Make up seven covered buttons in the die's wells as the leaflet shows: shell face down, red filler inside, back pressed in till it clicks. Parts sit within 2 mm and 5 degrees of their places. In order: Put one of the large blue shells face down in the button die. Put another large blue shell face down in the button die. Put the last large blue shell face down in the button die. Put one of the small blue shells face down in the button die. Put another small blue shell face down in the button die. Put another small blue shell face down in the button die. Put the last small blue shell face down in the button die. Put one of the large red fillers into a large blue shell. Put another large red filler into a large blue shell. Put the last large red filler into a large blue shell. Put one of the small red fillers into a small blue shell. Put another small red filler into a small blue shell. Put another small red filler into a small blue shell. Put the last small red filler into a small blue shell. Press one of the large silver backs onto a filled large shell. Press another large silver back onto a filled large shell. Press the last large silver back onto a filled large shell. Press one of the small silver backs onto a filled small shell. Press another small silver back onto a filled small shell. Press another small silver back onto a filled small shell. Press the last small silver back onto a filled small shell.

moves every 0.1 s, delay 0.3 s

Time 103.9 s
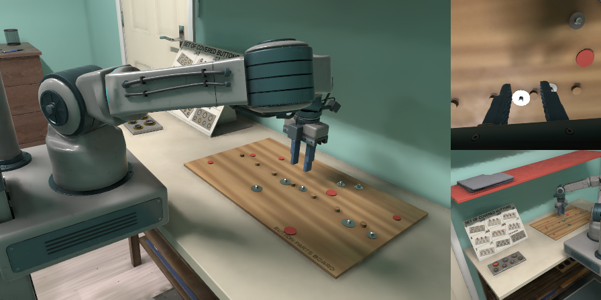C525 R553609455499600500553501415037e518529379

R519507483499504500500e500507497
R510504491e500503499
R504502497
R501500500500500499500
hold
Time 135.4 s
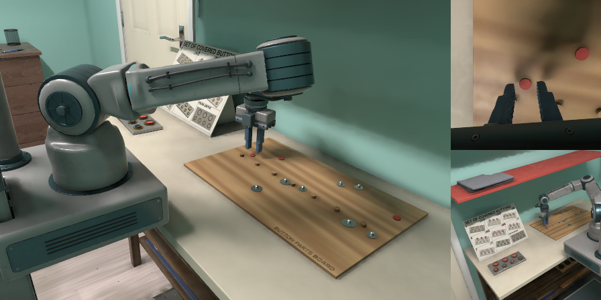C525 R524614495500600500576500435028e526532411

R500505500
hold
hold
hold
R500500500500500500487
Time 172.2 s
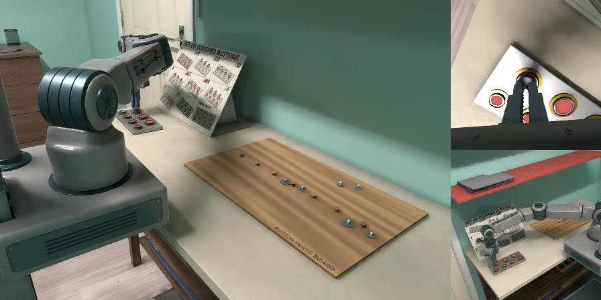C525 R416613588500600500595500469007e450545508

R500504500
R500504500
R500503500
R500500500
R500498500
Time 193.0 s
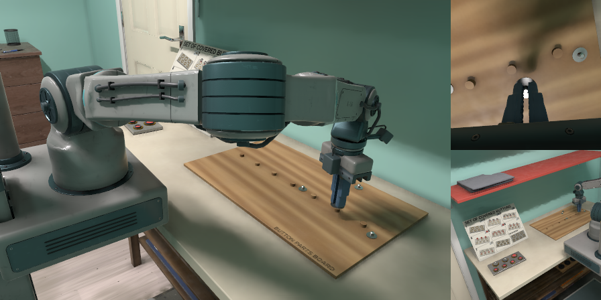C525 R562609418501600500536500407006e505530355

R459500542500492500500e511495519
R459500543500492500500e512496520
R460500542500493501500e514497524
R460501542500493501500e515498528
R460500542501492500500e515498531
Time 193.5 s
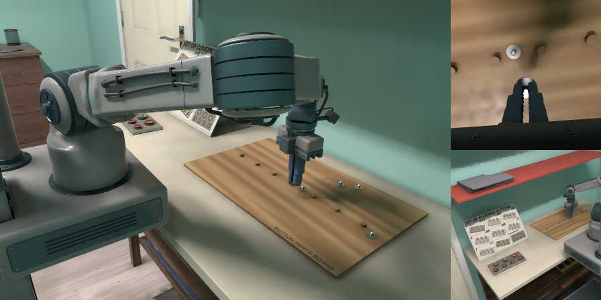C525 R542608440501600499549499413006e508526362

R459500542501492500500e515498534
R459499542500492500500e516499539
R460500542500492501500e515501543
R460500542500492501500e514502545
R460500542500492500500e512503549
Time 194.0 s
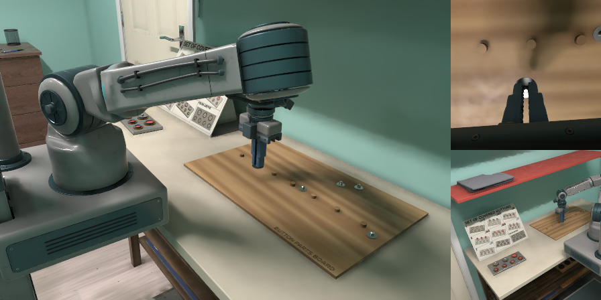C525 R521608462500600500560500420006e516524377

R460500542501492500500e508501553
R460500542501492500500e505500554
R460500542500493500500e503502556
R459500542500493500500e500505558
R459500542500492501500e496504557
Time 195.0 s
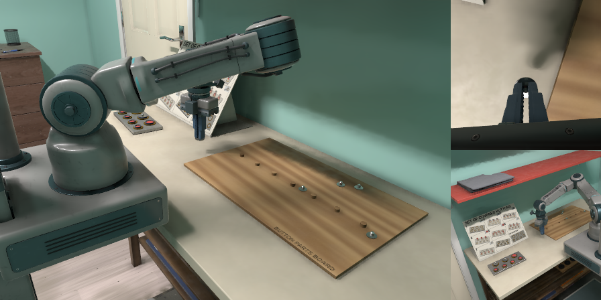C525 R481608507500600500580500440006e523526431

R460499542501493500500e476507550
R459499542501493500500e473507548
R459500542501492500500e470508547
R459500542501492500500e467508545
R460500542501492500500e465509542
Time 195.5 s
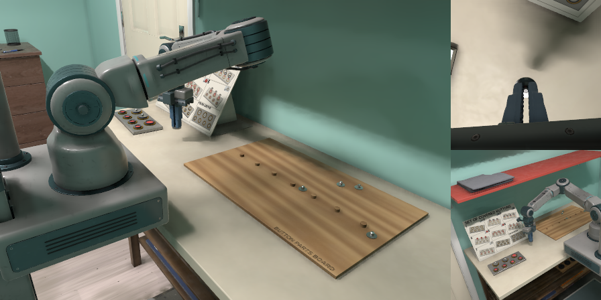C525 R460608529500600500587500451006e513529459

R463501539500492501500e465509537
R467502534500493501500e467510532
R475502526501494500500
R482503519
R491506510501498500500
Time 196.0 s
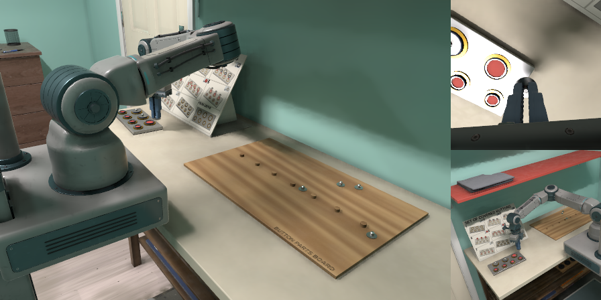C525 R441609551500600499593500464006e496534483

R497507503
R501506500
hold
R500501500
hold
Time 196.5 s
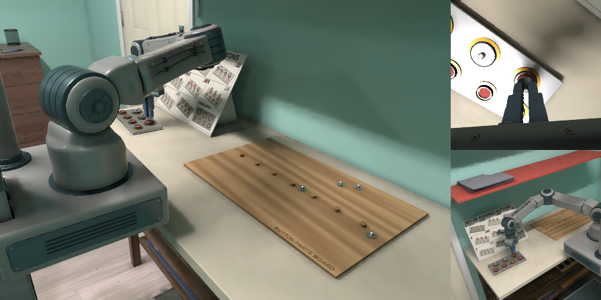C525 R434611558500600500595500469006e488536490

hold
R500504500
R499507500
R499508500
R500507500
R501506500
R500504500e501506500
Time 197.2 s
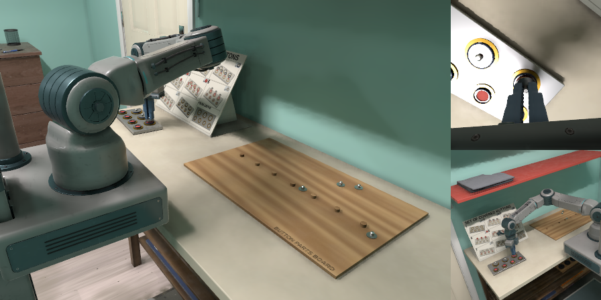C525 R435613558500600500595500469006e487537491

R500504500
R500503500
R500501500
R500498500
hold
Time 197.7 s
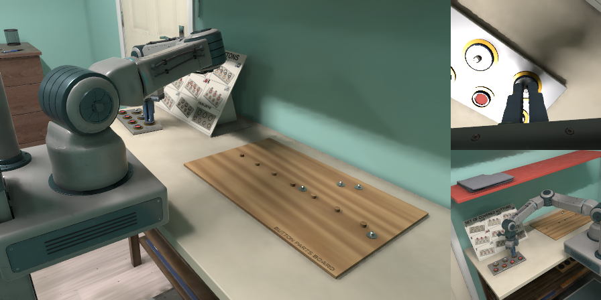C525 R434615558500600500595500469007e487539491

R500498500
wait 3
R500500499
R500501499
hold
R500501500
hold
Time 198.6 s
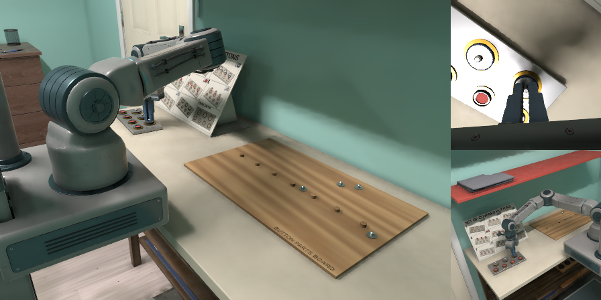C525 R434615558500600500595500469007e487539491

hold
hold
R500500500500500500515
R500500500500500500513
hold
hold
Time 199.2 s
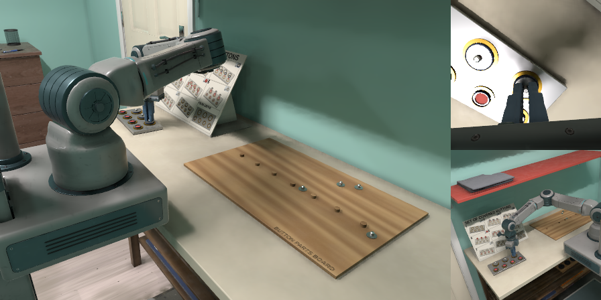C525 R434615558500600500595500469007e487539491

R500497499
R500491499
R505486495500502500500
R514485488500505500500
R525488478500508500500e525489478
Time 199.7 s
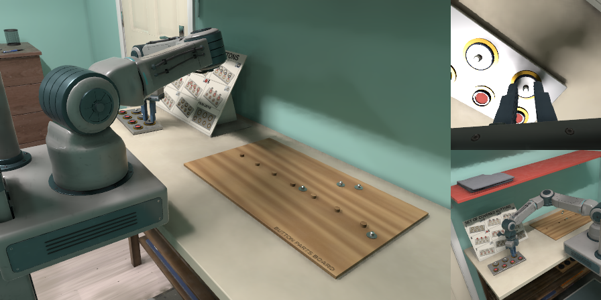C525 R434614558500600500595500469020e487539491

R534492470500511500500e533492470
R540496464500513500500e536491464
R542498462500513500500e536491460
R543499460499513500500e534492457
R543500460499513500500e531492455
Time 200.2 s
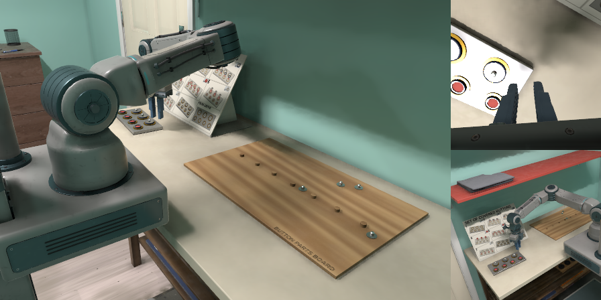C525 R445609548500600500590500457020e496533482

R543500460499513500500e528492453
R543500461499513500500e526493451
R544500461499513500500e523494450
R544500461500514500500e520494448
R543500460500514500500e516494447
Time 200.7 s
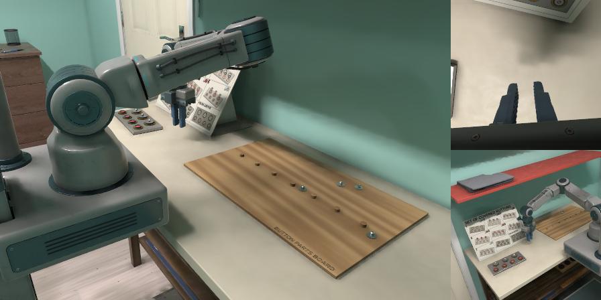C525 R467608527500600500578500437020e513529459

R543500460500513500500e512493447
R543500461499513500500e509495448
R543500461499513500500e506495449
R543501461499513500500e504498448
R543500460500513500500e500497449
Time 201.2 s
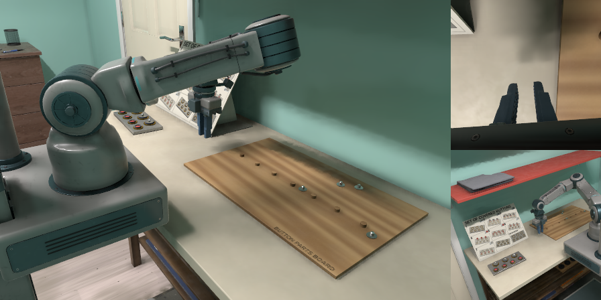C525 R489608506500600501560501420020e522526432

R543500461500513500500e498498449
R544499461500513500500e495497453
R544500461499513500500e493498456
R543500461499513499500e492500459
R543500461500513499500
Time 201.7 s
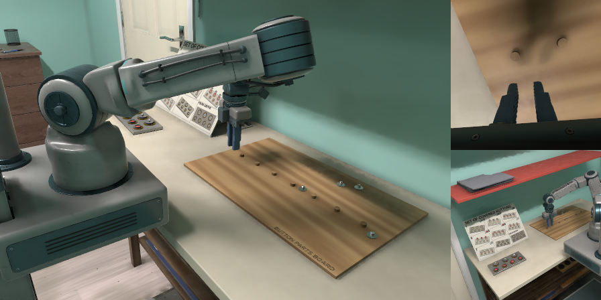C525 R510608485500600501540501408020e523524405

R543500461500513500500
R543502461500514500500e490503468
R543505462500514500500e491506472
R540508464500513500500e493508478
R535510468499513499500e494506482
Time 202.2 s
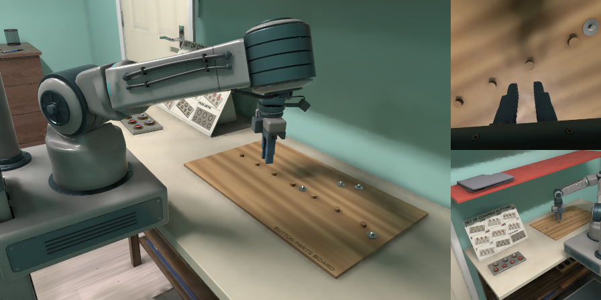C525 R532608464500600500518500402020e519523384

R527510475499511499500e496507487
R519507484500508500500
R511504491500505500500
hold
hold
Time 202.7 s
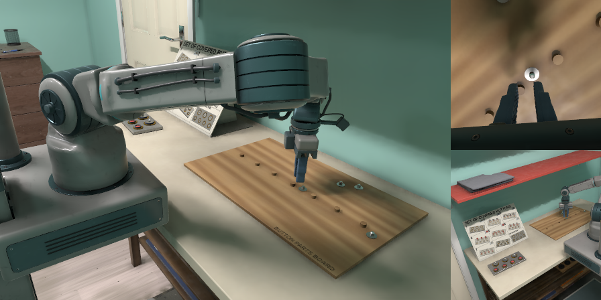C525 R550613448500600500495500400020e515527373

hold
R500504500
R500509499
R500511499
R500509500
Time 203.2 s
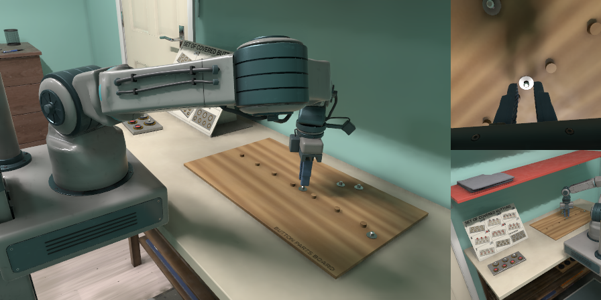C525 R551613446500600500492500400020e515528372

hold
R500502500
hold
hold
R500500500500500500480
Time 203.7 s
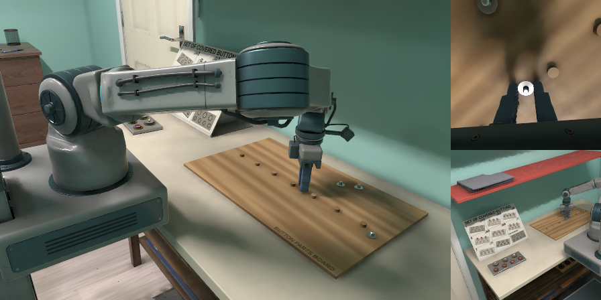C525 R551617446500600500493500400020e515530372

hold
hold
hold
R499497500
R499491500
R496485505500498500500e499494501
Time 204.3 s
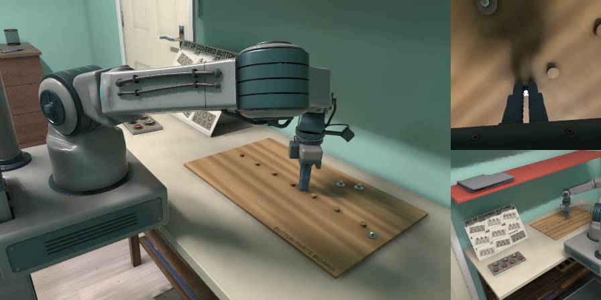C525 R551618446500600500493500400006e515530372

R490481513500496500500e500492504
R482482524500493500500e503491512
R473486534500491500500e506490520
R466492542500490500500e510495528
R463496545500489500500e511496532
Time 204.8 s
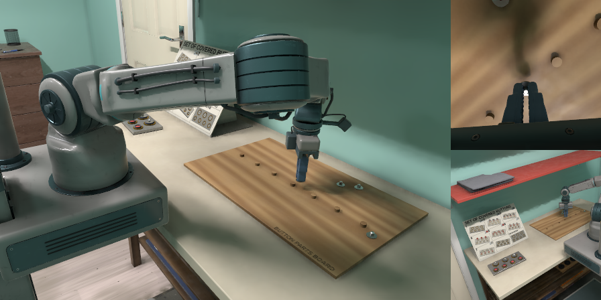C525 R549611450500600500496500400006e515527373

R461499545500489500500e511498535
R461500545500489500500e511500539
R460500545500489501500e510502541
R460500545500489501500e508501544
R459500544501489500500e506502545
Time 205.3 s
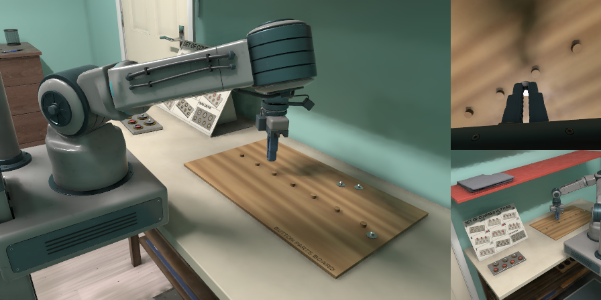C525 R531608472500600500515500401007e520524387

R459500543501489500500e504502546
R458500543500490500500e502503548
R458500543500490500500e499504550
R457500542500489500500e496504551
R457500541501489500500e493504551
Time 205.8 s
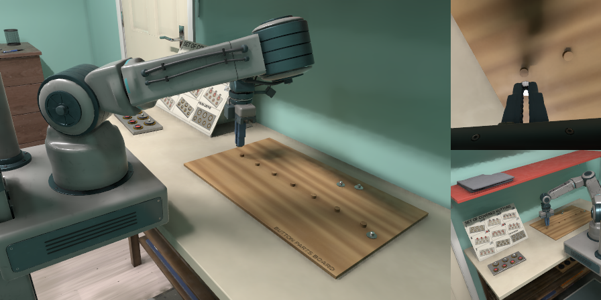C525 R511608495500600500534500406007e524525410

R457500541501489500500e490505551
R456500541500489501500e487506551
R456499540500489501500e484506551
R455499540501489500500e481506550
R455500539501489500500e478505548
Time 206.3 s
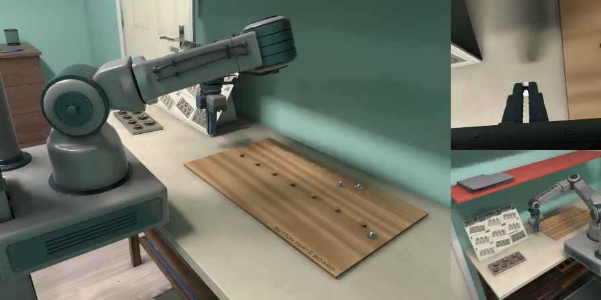C525 R489608517500600500551500414007e522527436

R454500538500489500500e474508549
R454499538500489500500e472507546
R453499538501489500500e469507544
R453499537501489500500e466506542
R453500536501490500500e463508541
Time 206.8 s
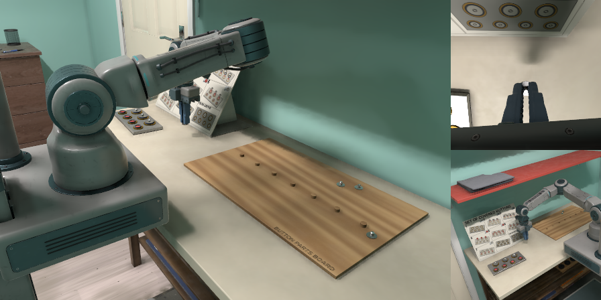C525 R466608538500600499567500426007e512530463

R452500536501490500500e460507539
R452500536501489500500e457508537
R451499535500489500500e454510535
R451499534500489500500e452509531
R450500534501489500500e449509528
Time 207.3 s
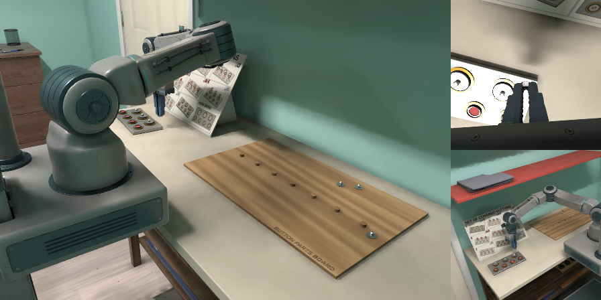C525 R442608558500600500580500440007e493534485

R450500534501489500500e444509526
R452500532501489500500e444512522
R456501528501489500500
R463502523501491500500
R473503517501494500500
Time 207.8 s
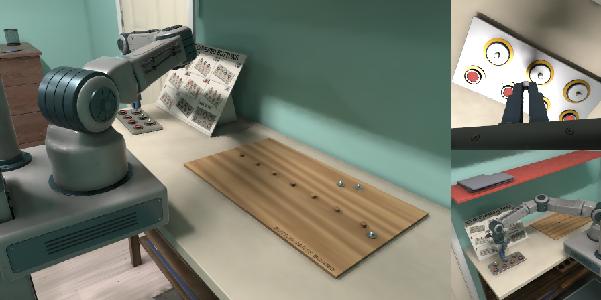C525 R417608576500600499590500457007e467539502

R484504511501496500500
R494506505
R499506502
R500505500
hold
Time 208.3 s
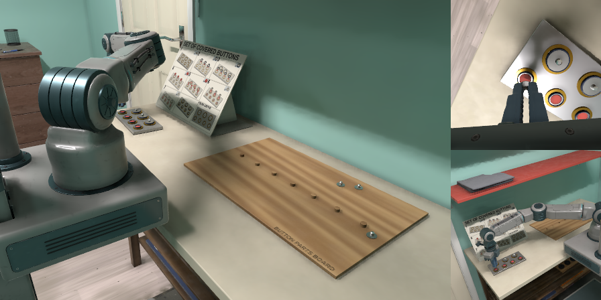C525 R403610585500600500595500469007e444543508

hold
hold
hold
R501505500
R501510501
R501511501
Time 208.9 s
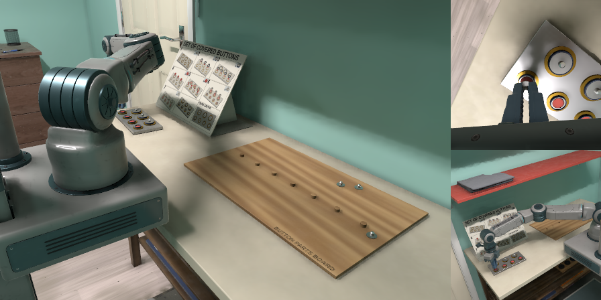C525 R403612585500600500595500469007e444544508

R500507500
R501504500
R501505500
hold
hold
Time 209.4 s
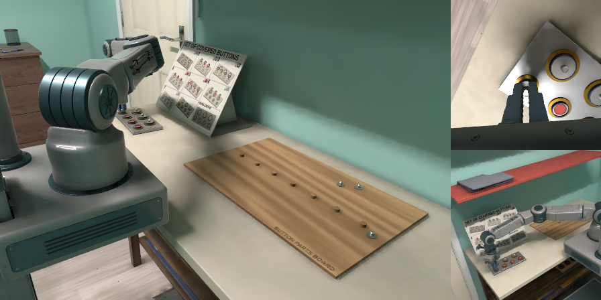C525 R403615586500600500595500469007e443546509

R500501500
R500498500
hold
hold
hold
hold
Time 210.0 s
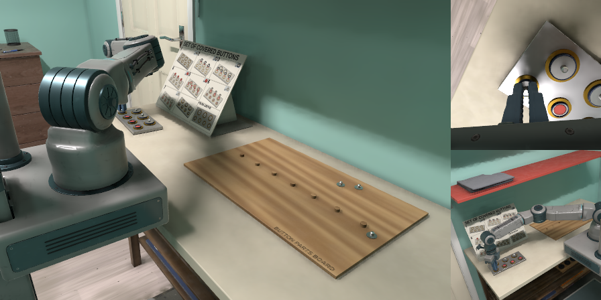C525 R403616586500600500595500469007e443546509

hold
R500500500
R501501500
hold
hold
R500500499
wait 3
R500500500500500500514
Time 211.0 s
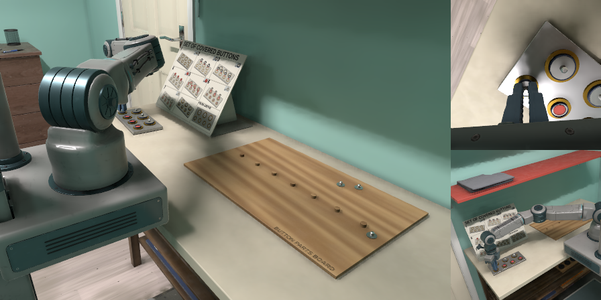C525 R403616586500600500595500469007e444546509

hold
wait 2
R500497500
R500491500e501500500
R505486496500501500500e511496498
R515485489500502500500e525488496
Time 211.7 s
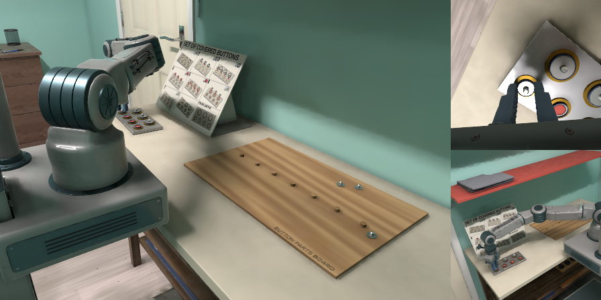C525 R403616586500600500595500469021e444546509

R527486481500504500500e542484491
R536490474500505500500e553485486
R542494469499505500500e558489481
R546498466499505500500
R547500465499506500500
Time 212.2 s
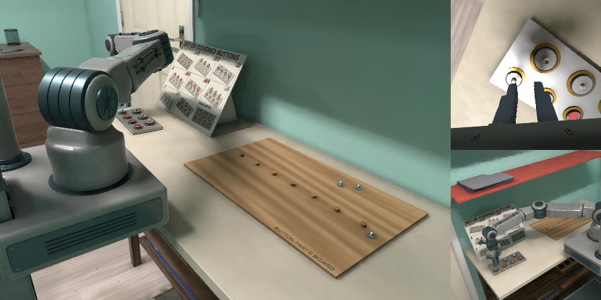C525 R409610582500600500594500466021e453542507

R548501465499506500500e552490470
R548501465499505500500e549493468
R548500465499505500500e546494466
R547500465499506500500e543493464
R547500466500506500500e540495463
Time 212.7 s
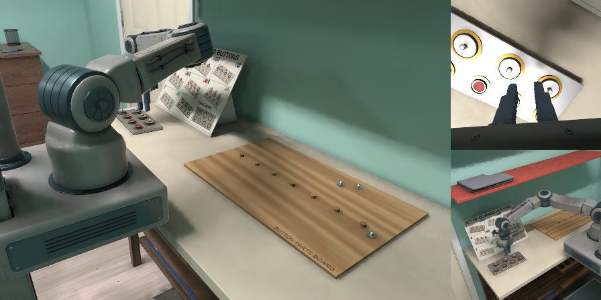C525 R431608564500600500590500457021e481536494

R547500466500505500500e537494461
R547500466499505500500e534494459
R547500466499505500500e530494459
R547500466499506500500e528495457
R547500465499506500500e526496455
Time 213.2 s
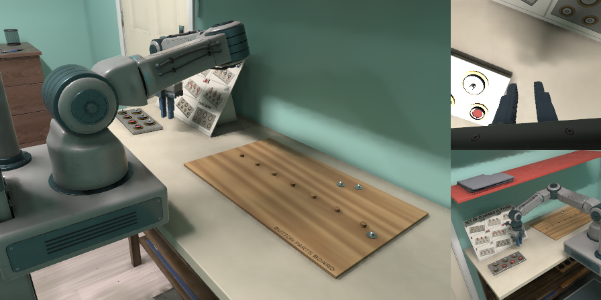C525 R455608546500600501586500449021e503532475

R547500465500506500500e523496454
R547500466500505500500e520497454
R547500466499505500500e517496454
R546500466499505500500e514497454
R546500466500506500500e511497455
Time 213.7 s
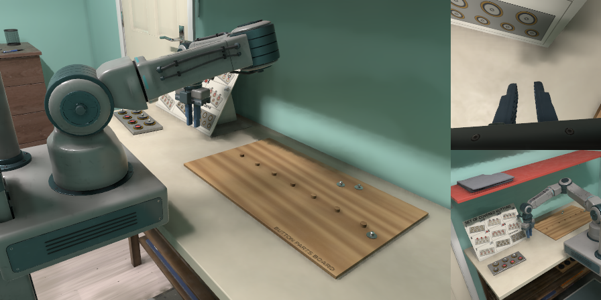C525 R479608528500600500580500440021e517530452

R547500466500506500500e509498455
R547500466500505500500e507500455
R547500466499505500500e504499459
R546500466499505500500e502500460
R547500466500506499500e500499463
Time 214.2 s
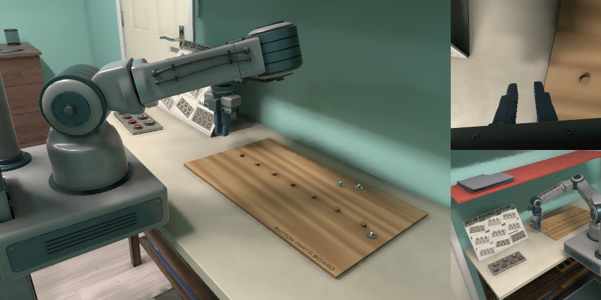C525 R502608510500600500574500433021e524528427

R547500466500506499500e499500463
R547499466500505500500e498501466
R547500466500505500500e498504470
R547500466500506500500e497504472
R546500466500506500500e496502475
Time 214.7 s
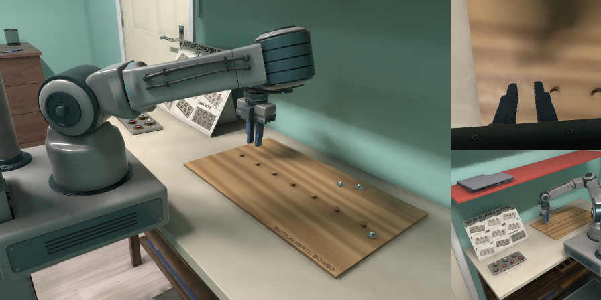C525 R526608491500600500567500426021e525528406

R546500466500505500500e496504477
R547500466499505499500e497505482
R547502466499506499500e498506486
R546505467500506499500e498507487
R543508469500505500500e499509491
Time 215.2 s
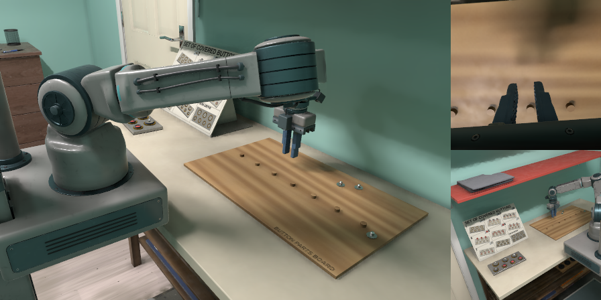C525 R547608475499600501560501420021e523530392

R538510472500505500500e501513495
R529509479500505499500
R520507486500504499500
R511504492
hold
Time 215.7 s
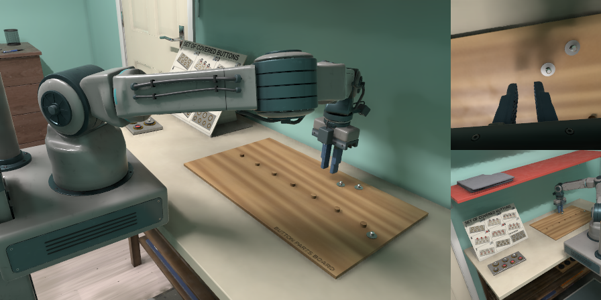C525 R572611456499600500552501414021e522535387

R501500500
hold
hold
R500505500
R500509500
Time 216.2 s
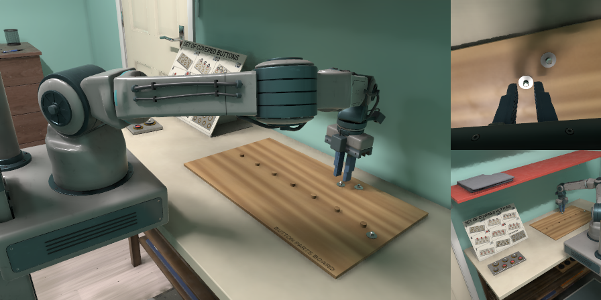C525 R577613452500600500549500413021e522537386

R500511500
R500509500
R500506500
hold
hold
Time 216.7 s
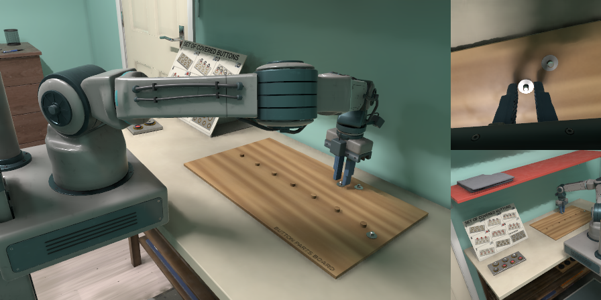C525 R577617452500600500549500413021e523538387

hold
R500500500500500500479
hold
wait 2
R500497500
R499491500
